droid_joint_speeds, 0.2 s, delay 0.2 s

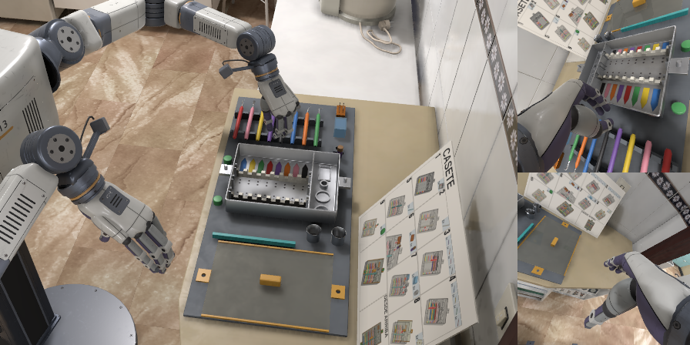R joints 94 48 -68 131 -108 101 -103, 450 -150 268, 0 0 -100, 100 0 0, 96, tips 15 -12 123, 21 106 124, 4 106 125, -13 107 122, -28 104 102. L joints 35 78 -36 101 89 -59 -18, 512 417 82, -4 6 -100, -83 55 6, 13, tips 15 -32 125, 21 -60 124, 4 -61 125, -9 -33 68, -19 -35 61. Torso joints 687. Base. Camera 840 -688 1078, -22 67 -71, 94 33 2

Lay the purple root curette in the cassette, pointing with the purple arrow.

[0.00, 0.00, 0.00, 0.00, 0.00, 0.00, 0.00, 0.00, 0.000, 0.000, 0.000, 0.000, 0.000, 0.000, 0.000, 0.000, 0.000, 0.000, 0.000, 0.000, 0.000, 0.000, 0.000, -0.25, 0.46, -0.16, 0.19, -0.61, 0.47, 1.49, 0.87, 0.000, 0.000, 0.000, 0.000, 0.000, 0.000, 0.000, 0.000, 0.000, 0.000, 0.000, 0.000, 0.000, 0.000, 0.000, 0.000, 0.000, 0.000, 0.00]
